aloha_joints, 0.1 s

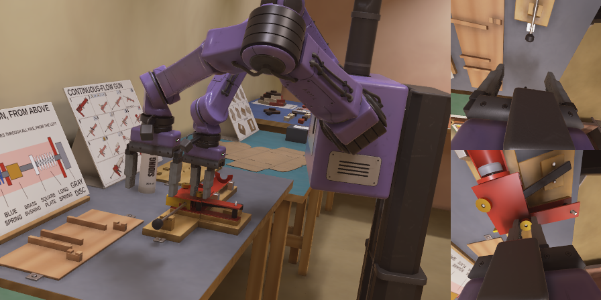R joints 147 -14 32 115 -4 -36 160, 381 -24 77, 0 0 -100, -96 26 0, 24. L joints 135 44 40 114 -43 -78 -29, 460 211 145, -1 -1 -100, -98 19 0, 87. Torso joints 769. Base. Camera 228 1367 492, 7 -98 -21, -99 -10 12
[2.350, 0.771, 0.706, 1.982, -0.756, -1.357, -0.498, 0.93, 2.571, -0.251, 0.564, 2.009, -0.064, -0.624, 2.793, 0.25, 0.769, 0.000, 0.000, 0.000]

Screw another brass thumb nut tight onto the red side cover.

[2.349, 0.770, 0.707, 1.980, -0.756, -1.357, -0.499, 0.93, 2.576, -0.258, 0.562, 2.010, -0.057, -0.621, 2.813, 0.21, 0.770, 0.000, 0.000, 0.000]
